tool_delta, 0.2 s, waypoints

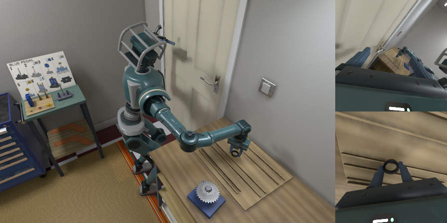R 381 994 776, 0 100 -1, 83 0 -55, 41. L 5 654 1525, 79 7 -61, -53 -42 -74, 110. Base. Camera 1063, -1 66 75, 100 1 0

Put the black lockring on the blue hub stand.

R472498491500500482495 L499499500 B500499500
